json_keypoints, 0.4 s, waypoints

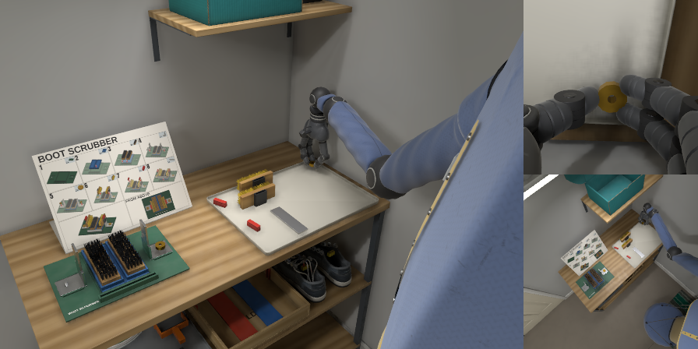R 770 -851 40, 4 -1 -100, 94 -34 4, 16, tips 0 -22 176, 15 17 178, -15 17 177. Base. Camera 83 538 901, 48 -71 -52, -83 -56 1
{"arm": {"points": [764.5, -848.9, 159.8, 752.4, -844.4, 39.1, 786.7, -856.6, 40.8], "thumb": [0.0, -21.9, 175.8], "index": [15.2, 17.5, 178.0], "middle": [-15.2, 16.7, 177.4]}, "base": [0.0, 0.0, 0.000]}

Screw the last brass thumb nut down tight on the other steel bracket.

{"arm": {"points": [775.5, -789.8, 207.5, 785.8, -781.6, 87.7, 806.2, -788.8, 91.0], "thumb": [0.0, -9.1, 171.1], "index": [15.2, 7.0, 174.2], "middle": [-15.2, 8.8, 174.3]}, "base": [0.2, 0.0, 0.000]}
